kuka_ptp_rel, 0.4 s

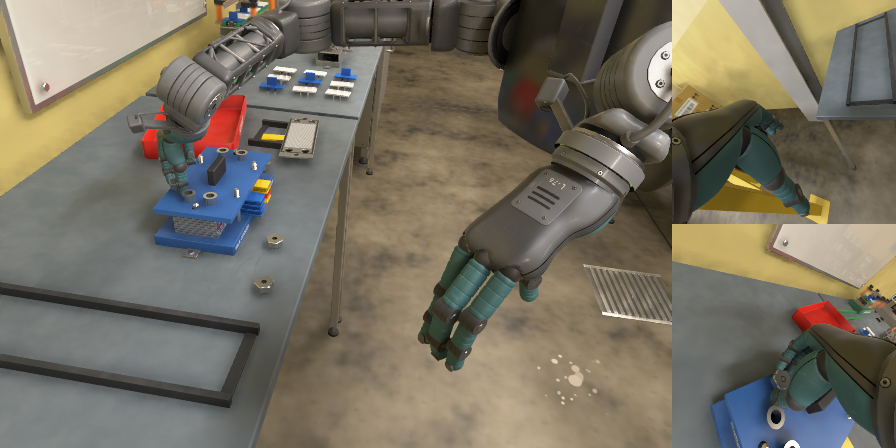R joints 84 44 -89 83 58 -110 128, 594 -357 84, 0 0 -100, -5 -100 0, 28, tips 15 25 124, 24 67 125, 6 69 125, -10 40 66. L joints 59 56 -39 126 57 -98 51, 496 235 229, 0 0 -100, -100 0 0, 96, tips 15 12 123, 21 -106 124, 4 -106 125, -12 -107 122. Torso joints 262. Base. Camera 792 433 533, -46 -69 -56, -85 53 5

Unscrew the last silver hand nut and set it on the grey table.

R: GRIP(9.5)
R: SET_thumb({thumb_x 0.5, thumb_y 7.7, thumb_z -1.8})
R: SET_index({index_x -0.6, index_y -3.8, index_z -1.1})
R: SET_middle({middle_x 0.0, middle_y -4.1, middle_z -0.3})
R: SET_ring({ring_x 0.0, ring_y 0.4, ring_z -1.5})
